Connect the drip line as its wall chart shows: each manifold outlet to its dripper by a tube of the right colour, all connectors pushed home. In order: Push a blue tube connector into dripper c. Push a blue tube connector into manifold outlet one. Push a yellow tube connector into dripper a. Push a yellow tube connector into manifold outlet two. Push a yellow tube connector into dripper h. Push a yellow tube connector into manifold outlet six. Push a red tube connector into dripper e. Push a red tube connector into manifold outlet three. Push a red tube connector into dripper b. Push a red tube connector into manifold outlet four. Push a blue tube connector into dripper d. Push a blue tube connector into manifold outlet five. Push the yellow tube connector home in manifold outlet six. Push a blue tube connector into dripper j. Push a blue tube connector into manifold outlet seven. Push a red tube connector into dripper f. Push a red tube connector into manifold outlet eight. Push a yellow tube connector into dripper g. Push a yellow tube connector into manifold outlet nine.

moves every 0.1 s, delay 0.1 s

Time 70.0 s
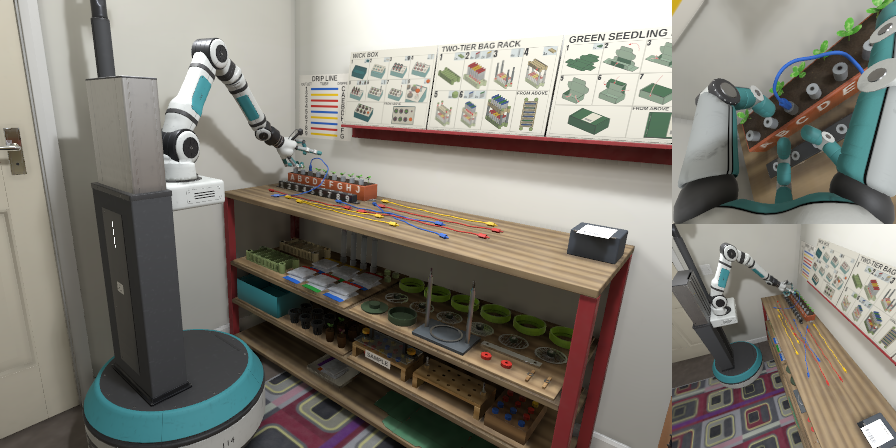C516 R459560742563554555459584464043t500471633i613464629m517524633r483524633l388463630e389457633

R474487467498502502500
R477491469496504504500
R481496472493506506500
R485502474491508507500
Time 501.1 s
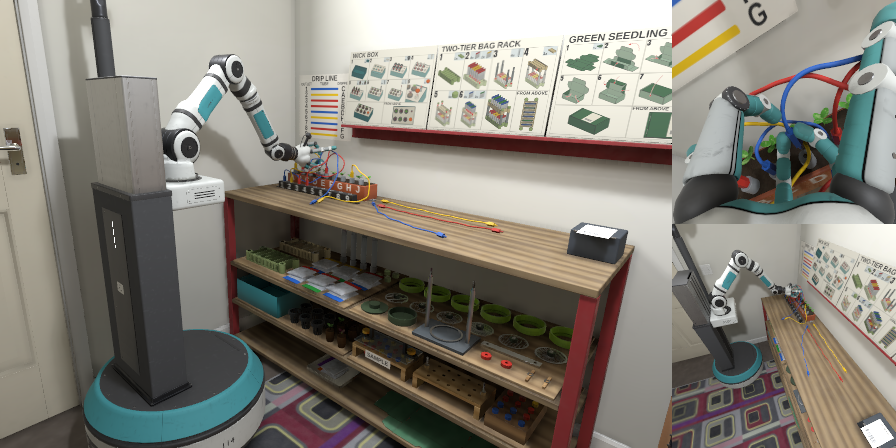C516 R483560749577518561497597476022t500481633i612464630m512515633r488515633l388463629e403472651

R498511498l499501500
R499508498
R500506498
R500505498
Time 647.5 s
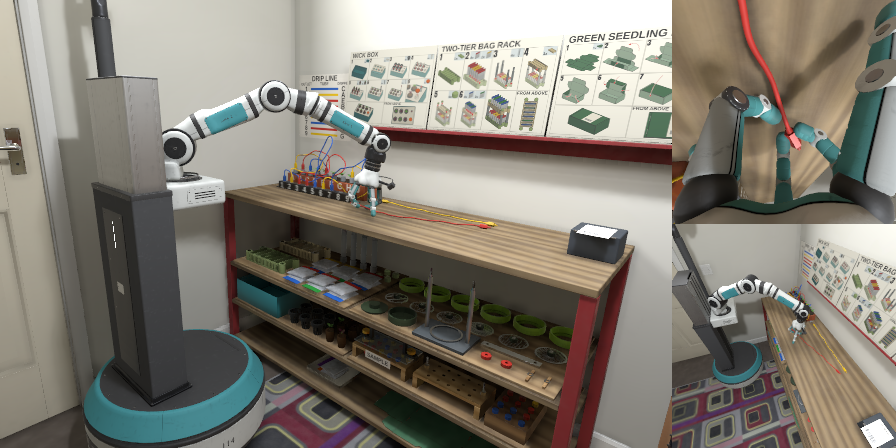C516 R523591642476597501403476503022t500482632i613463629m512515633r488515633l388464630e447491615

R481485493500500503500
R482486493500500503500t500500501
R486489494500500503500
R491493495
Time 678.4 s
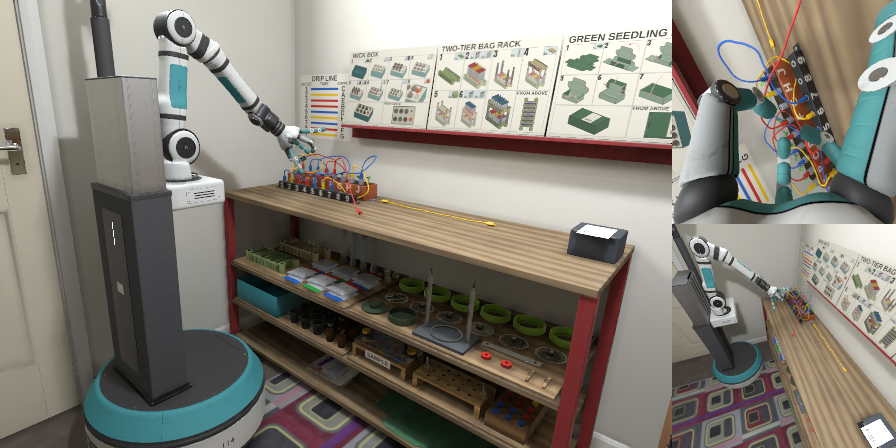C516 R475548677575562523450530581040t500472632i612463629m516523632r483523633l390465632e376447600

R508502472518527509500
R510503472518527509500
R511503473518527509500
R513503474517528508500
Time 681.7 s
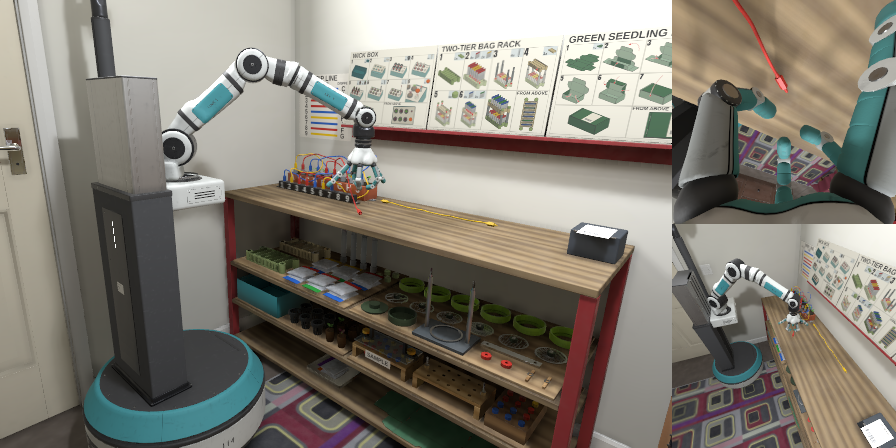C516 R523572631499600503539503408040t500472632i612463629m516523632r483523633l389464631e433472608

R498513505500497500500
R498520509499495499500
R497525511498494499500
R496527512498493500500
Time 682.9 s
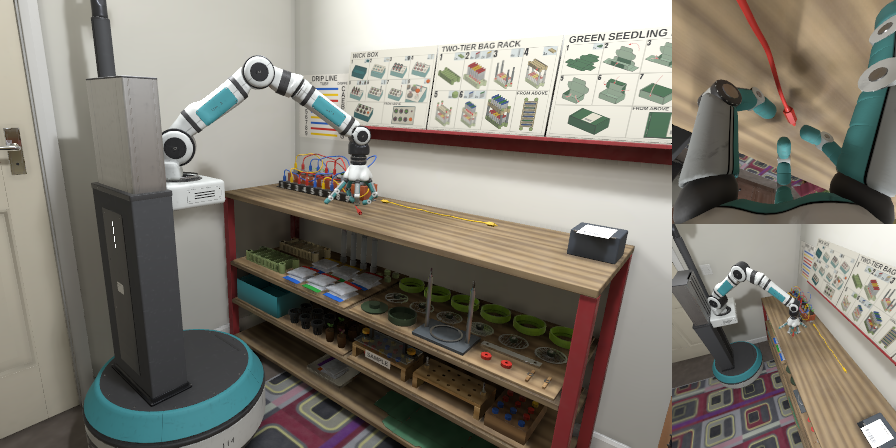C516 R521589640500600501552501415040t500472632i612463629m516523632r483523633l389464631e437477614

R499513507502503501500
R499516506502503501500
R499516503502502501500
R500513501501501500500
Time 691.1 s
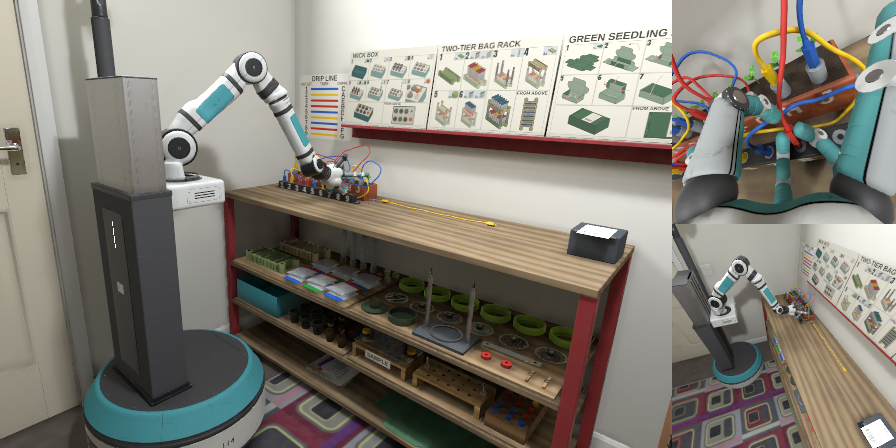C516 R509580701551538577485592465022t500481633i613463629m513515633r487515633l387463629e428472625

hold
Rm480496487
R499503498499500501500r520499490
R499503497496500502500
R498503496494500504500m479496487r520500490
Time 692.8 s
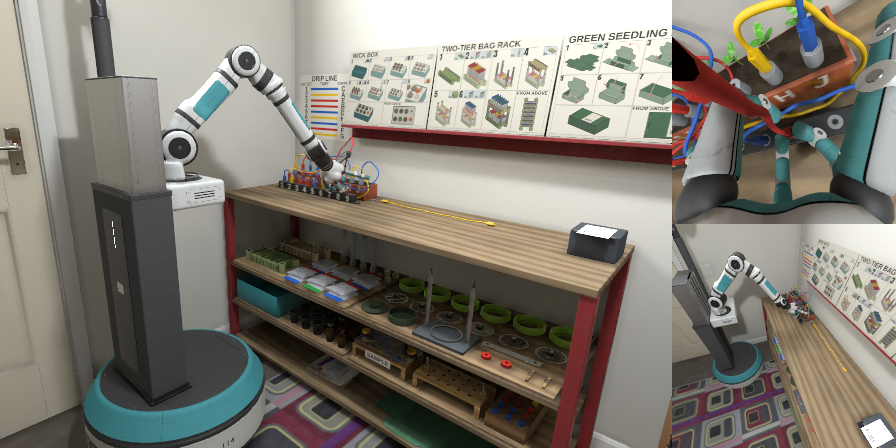C516 R508582700543564564470577443020t500481633i613463629m512512630r488513631l387463629e423468624

R503506498m476501489r523504491
R502506497m476502490r523505492
R500506497
Rt500500499m476503490r524506492
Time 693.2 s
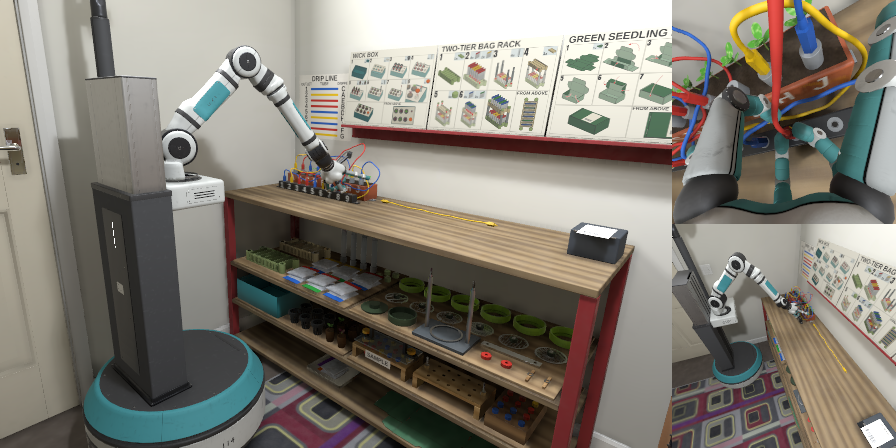C516 R508582700542564564470577443020t500481634i613463629m512512630r487513631l387463629e423468624

Rm476503491r524507492
Rm475504491r525507492
Rm475505492r525508493
Rr526508493
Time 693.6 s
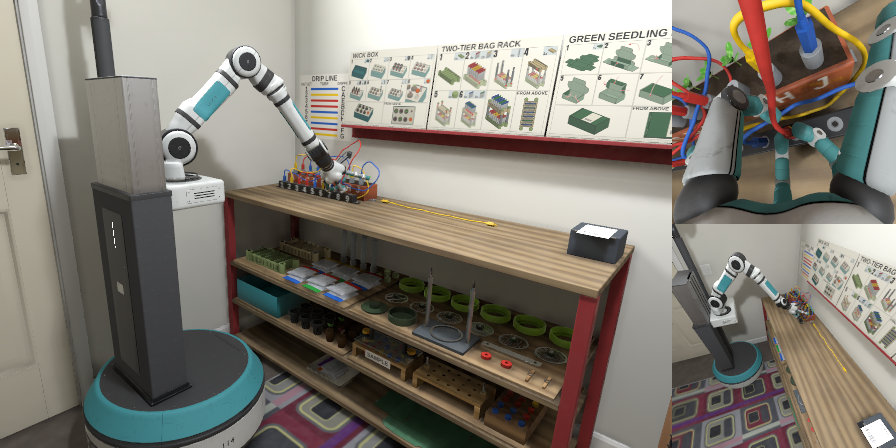C516 R508582700542564564470577443020t500481633i613463629m512512631r487513631l387463629e423468624

Rt500501500m475506492
Rr526509492
Rm475507491r526509492
hold
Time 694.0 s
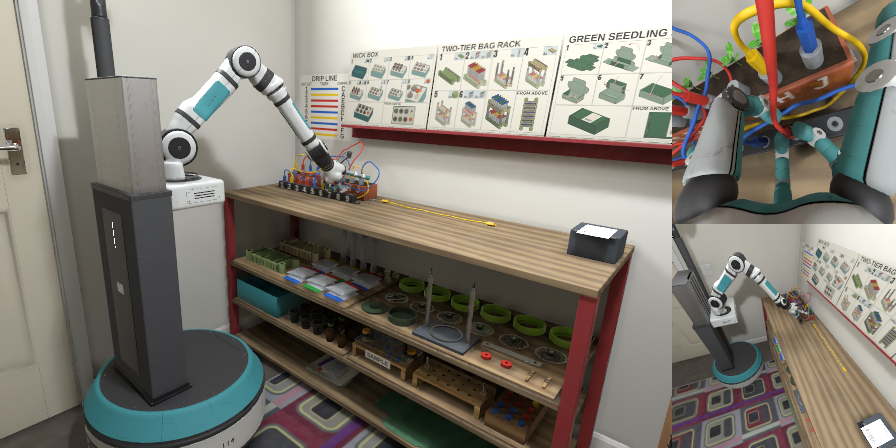C516 R508582700542564564470577443019t500482632i613463629m512512631r487513632l387463629e423468624

Rm474508492
Rr526510493
R500506498t500497500m476511492r524512493
R500504498t500492500m478515493r522516493
R500503498t500488500m481519494r519520494
R500501497t500485500m485522494r516523494
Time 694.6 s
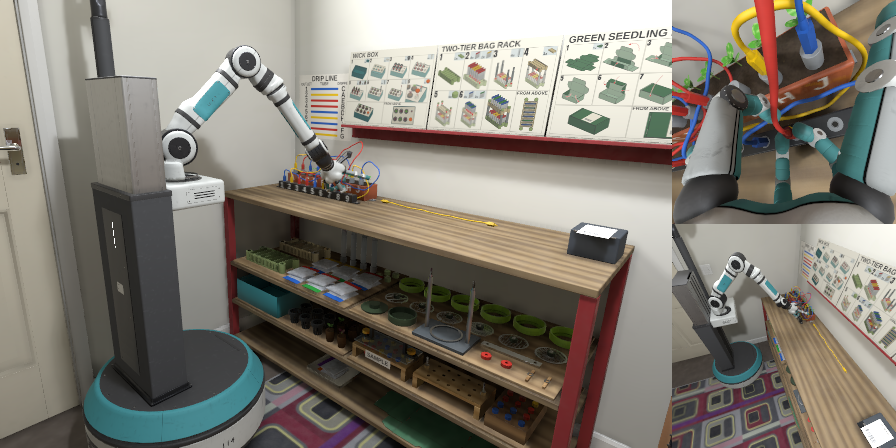C516 R508582700542564564470577443024t500479632i613463629m512515631r487515632l387463629e423468624

R499501497m486520495r515521495
Rt500498500m486517494r514518495
R498505494t500503500m485514495r515516496
R497505493m486511495r513514497
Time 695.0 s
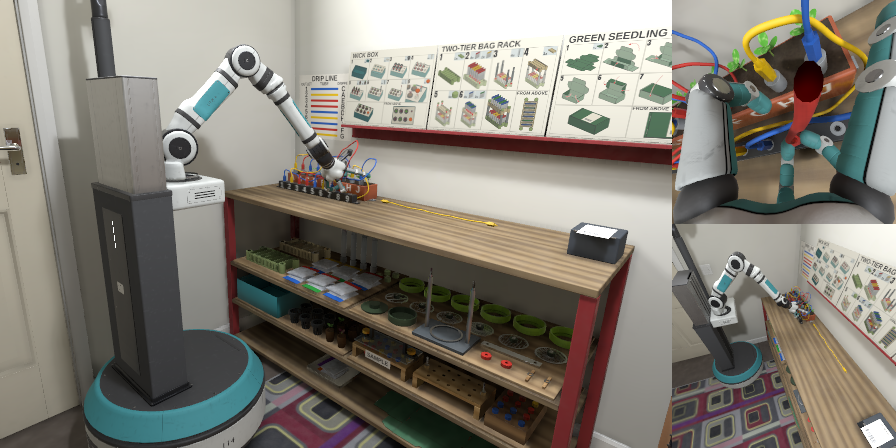C516 R509580701543564564470577444049t500466632i613463629m513530631r487528630l387463629e422467624

R497505493m486509496r512513498
R497505492m487507497r511512499
R497505492m487506497r511511499
Rm488505497r510510500
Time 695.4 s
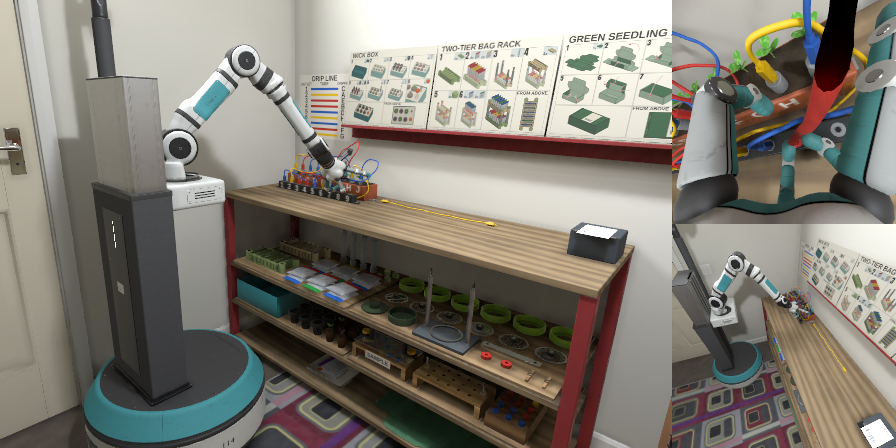C516 R509580701543563565471577444050t500468633i613463629m513532632r486529631l387463629e422467624

R497505493m489504497
Rm489503497r509509500
Rm490503497
Rm491502497r508508500
Rm491501497r507507500
Rm492501497
Rm493501497r506506500
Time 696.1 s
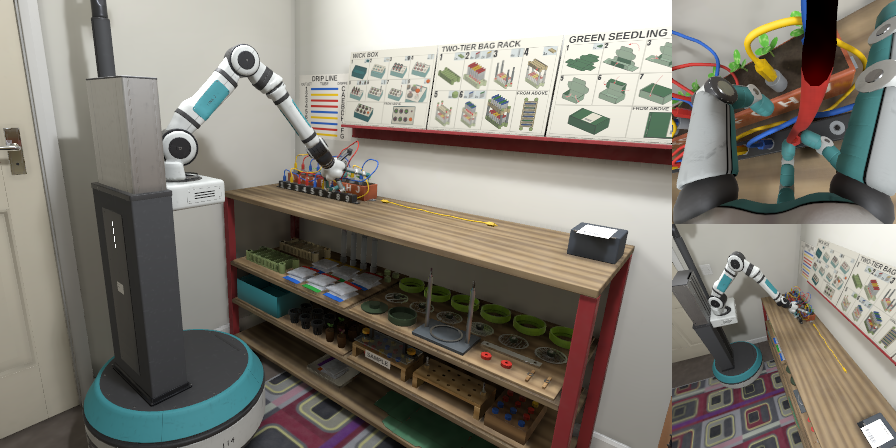C516 R509580701543564564470577444048t500469632i613463629m513529633r486529633l387463629e422467624

Rm493500497r506506500
Rm494500497r505505500
Rm495500497
Rr504504499
Rm496500497r505505498
Rm497500497
Rm498500498r504505499
Rm498499498r504504499
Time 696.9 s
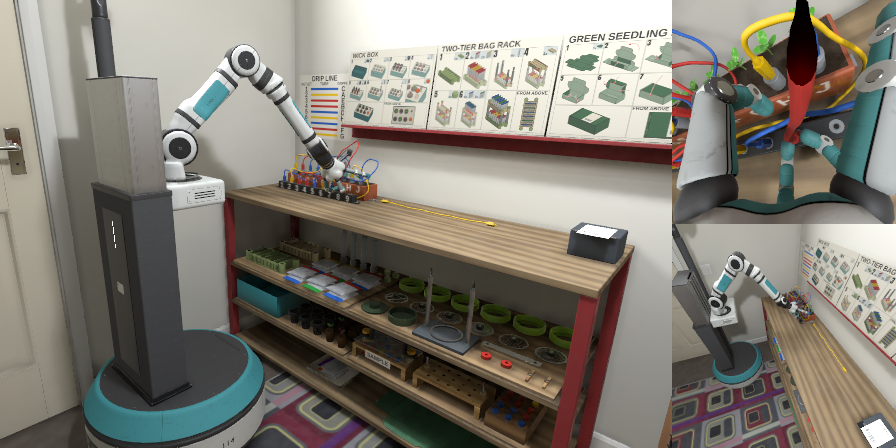C516 R508580701542564564470577443048t500468632i613463629m514528632r486530633l387463629e422467624

Rm504497501r497497500
Rm506498502r493494500
Rm505499502
Rm503500501r496496500
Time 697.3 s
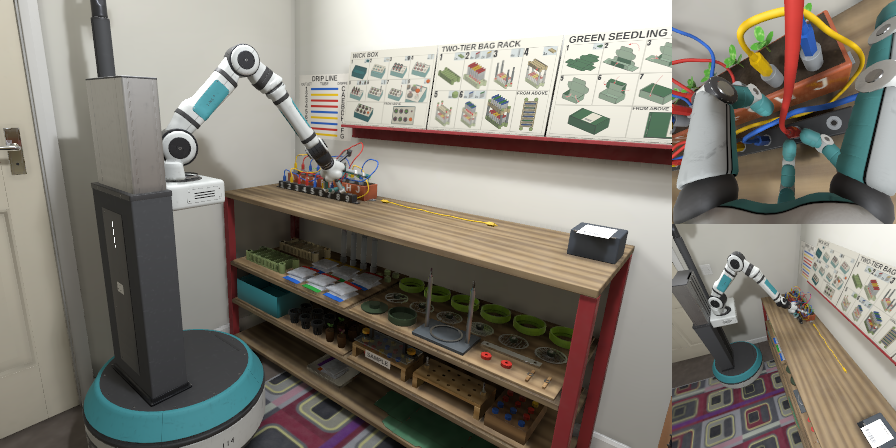C516 R508581700542564564470576443047t500468632i613463629m516526632r484528632l387463629e422467623

R501500499
R501497499503501499500
R502494499505502499500
R502490500507502499500
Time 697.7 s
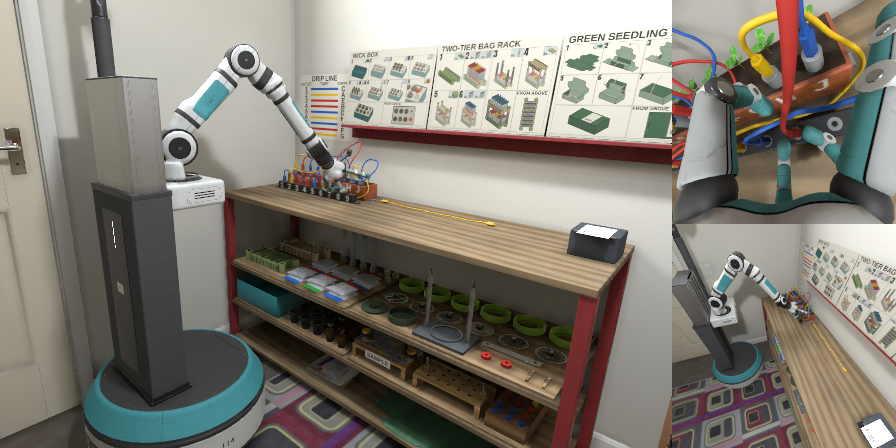C516 R508580700543562565470578445047t500468632i613463629m518526632r481526632l387463629e422467623

R503489500509502499500t500501500m500499500r501499500
R502492499507502499500t500504500m498496500r503496500
R502497499t500508500
R501499499t500508500m497496500r503496500
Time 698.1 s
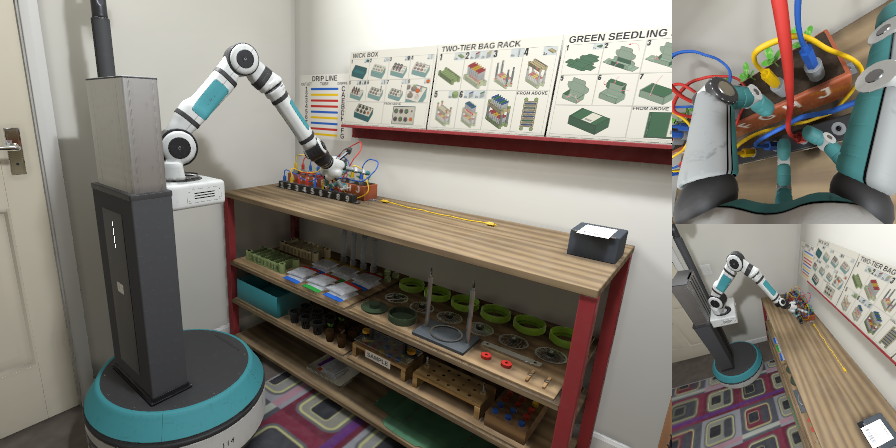C516 R509576700546555569469583454042t500471632i613463629m517524632r483524632l387463629e421466622

R501500499501500500500m497496500r503496500
Rm497496500r503496500
R500501498t500502499i499500501m499499499r501499499l501500501
R500503498t500507496i496501504m497496497r503496497l504501504
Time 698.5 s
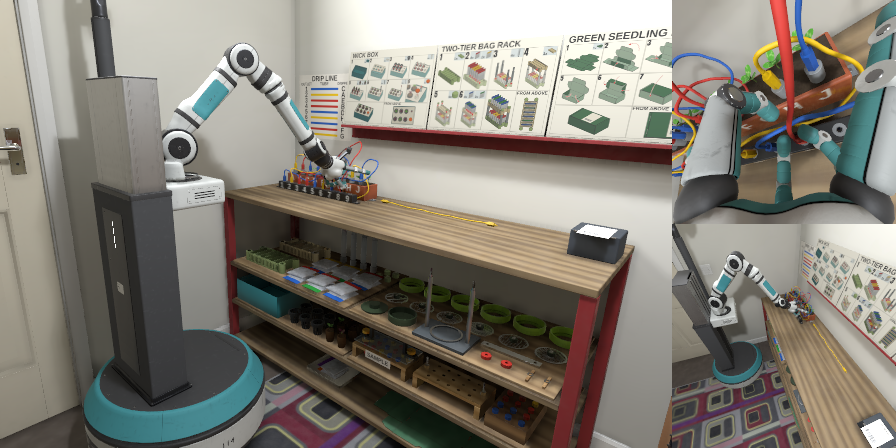C516 R509576701546555570469584455030t500478632i613463629m514519632r486519632l387463629e421466622

R500505498t500502500i499500500m498498500r502498500l501500500
R500506497t500503501i501500499m497496501r503496501
R500507497m498498502
R500507497t500503501m498497501r502497501l497499497
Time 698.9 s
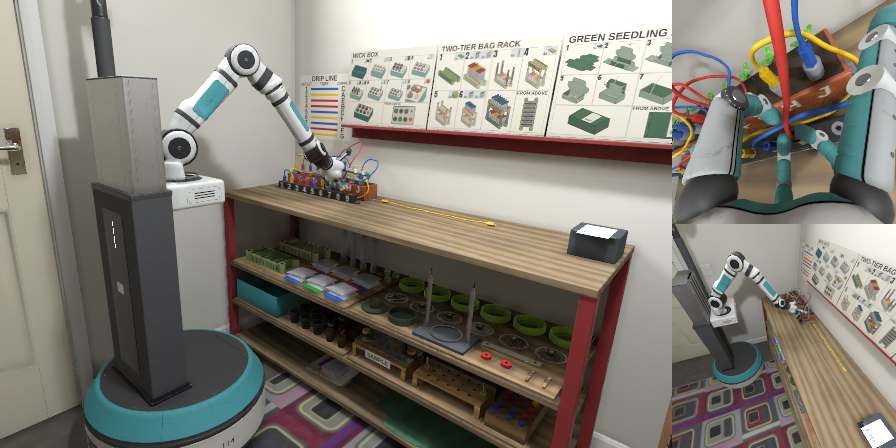C516 R509578700546555570469584455022t500482632i610464632m512516632r489516632l391464632e423467623

R500507498t500503500m497496500r503496500
R499508498t500503498i502499498m497498498r503498499l497499497
R499509498t500509494i499500501m494495495r506495496l500500499
R499510498t500511492i495501504m492494494r508495494l503501503
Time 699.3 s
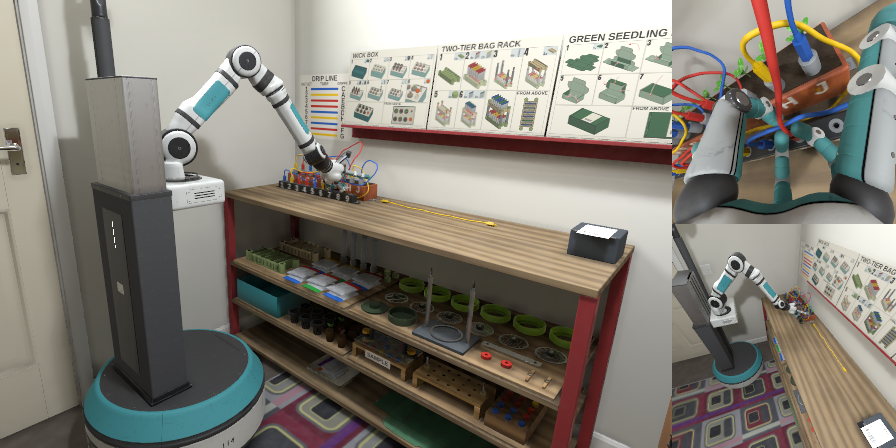C516 R509580700547554570470584455014t500485632i611464631m511510631r489509631l391464632e423468623

R499511499t500508495i493502506m493497497r506498497l505502504
R499512499t500504498i493502505m495501500r504501500l506502505
R500513499t500500501i494502505m497504503r502505503l506502505
R500513499i494502504m497505503l506502504
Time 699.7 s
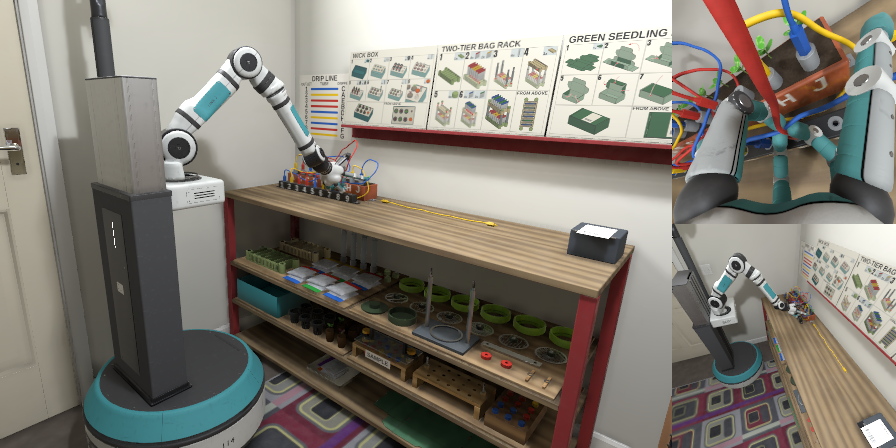C516 R508582699547554570470584455006t500489629i603466637m510505627r491504627l398467638e425469624

R500511498i494502504l502501501
Ri497501502m497506504r502506504l499500499
Ri497501501l496499497
hold
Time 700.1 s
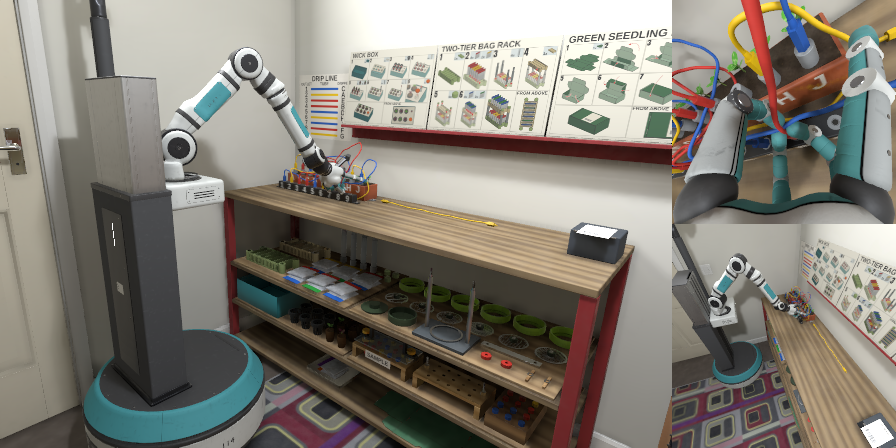C516 R508583699547554570470584455006t500487631i598468641m510504627r491503627l403469642e425470624

Rl495498497
Ri498501501
Rt500501500i499501501m498507504l496499497
Rl497500498
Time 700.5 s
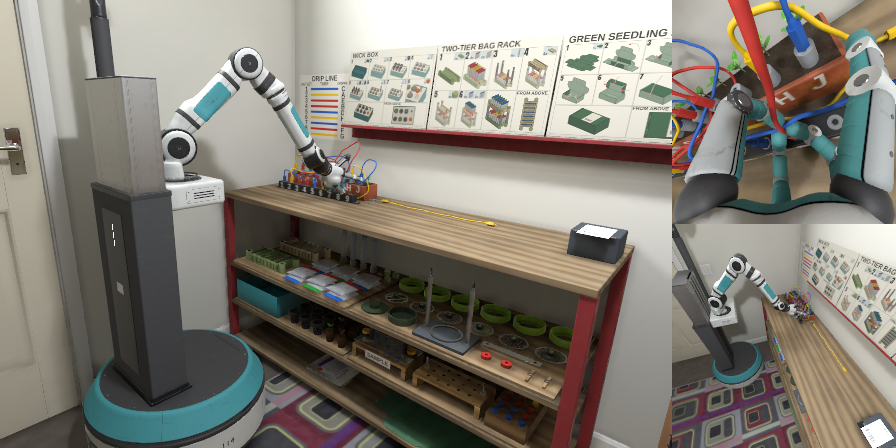C516 R508583699547554570470584455006t500487631i595469642m510503627r490503627l400467640e425470624

Ri501500500l499500499
R500510499i501499499
hold
Ri501500499m499506505r501507505l501500501
R500508498t500499500i504499498m500508505r499509505l499500499
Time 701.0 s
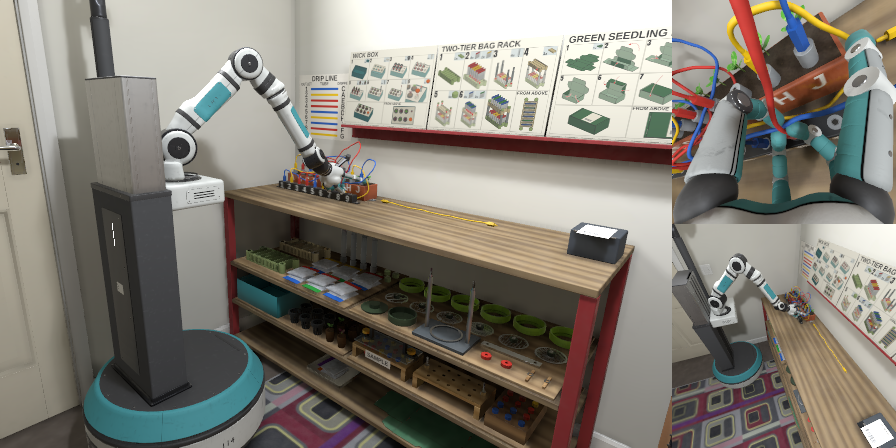C516 R508583699547554570470584455007t500487631i596469642m510503627r490503627l398467638e425470624

R500506498t500492502i510497494m504514506r496514506l494498495
R500502499t500486501i515495489m506516505r494516505l491497493
R500498499t500487501m505516505r494517505l489496491
R501496499i508497493m507516504r494518505l492497493
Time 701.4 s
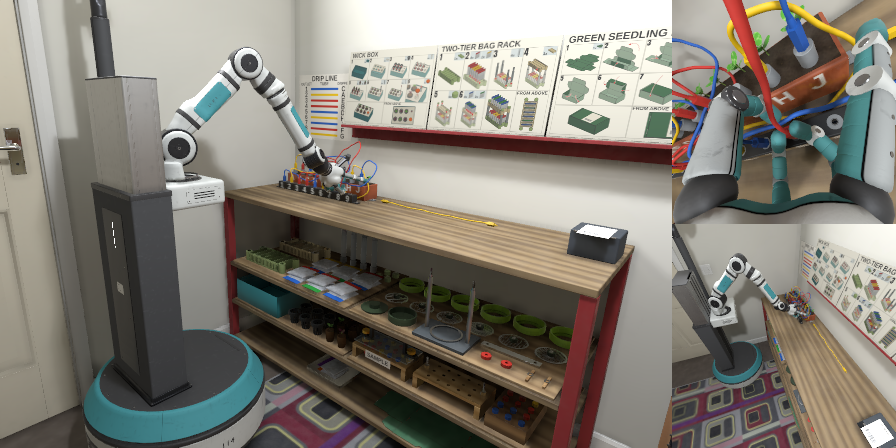C516 R508583699546555570469584454020t500479633i605466636m513510629r486509629l396466637e425469624

R500495498m505513503r497509502
R500496498m504511503r499503501l498499498
R500497499m502508502r501500500
R500497498l499500499
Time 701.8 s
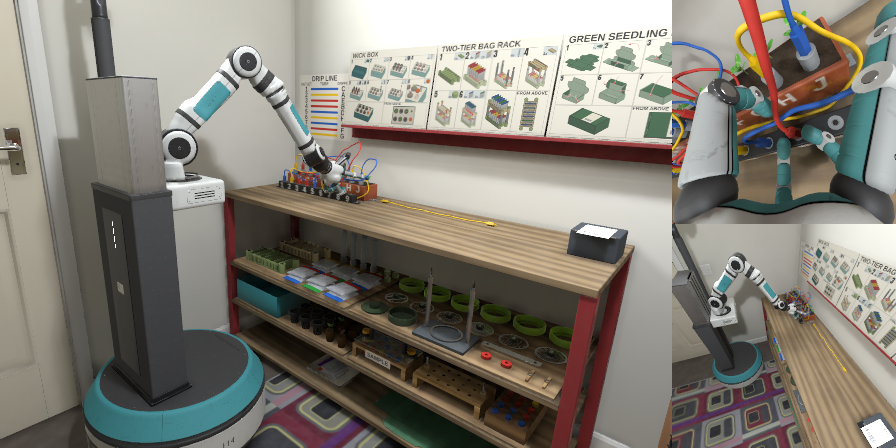C516 R508580699546555570469584455045t500471633i613463629m518526633r482524633l388463630e423468623

R499497496
R497496492m499497500
R494495489m498495499
R490493484m498495499
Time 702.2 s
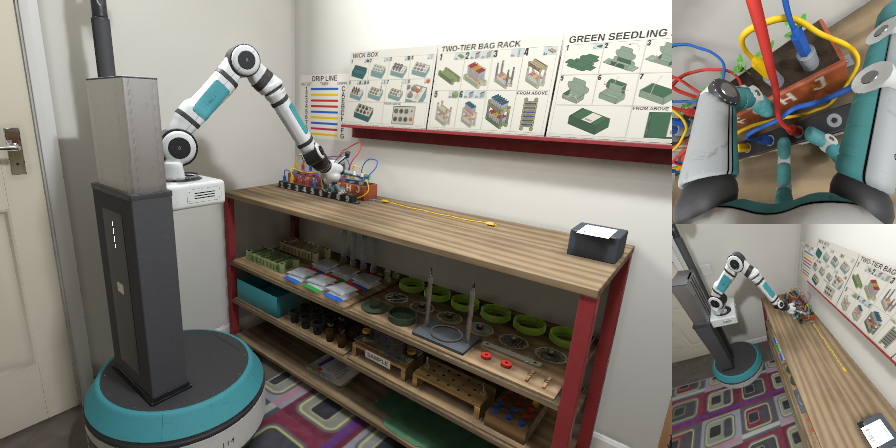C516 R507579698546555570469584455046t500471633i613463629m519529634r483524633l388463630e422467622

R486491480
R481489474
R476488469
R473486467
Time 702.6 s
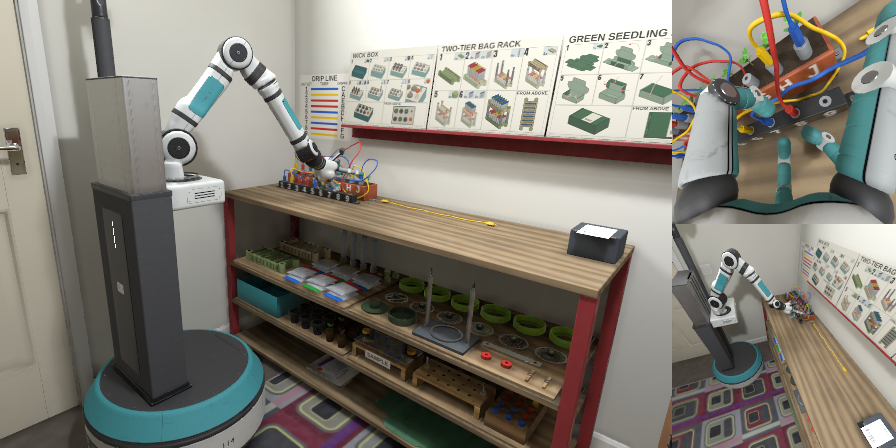C516 R499574688547554570470584455043t500471633i613463629m517524633r483524633l387463629e414459615

R472485466
R477484465496497497500
R486484464492493494500t500501500m499499500r501499500
R499485462487490491500
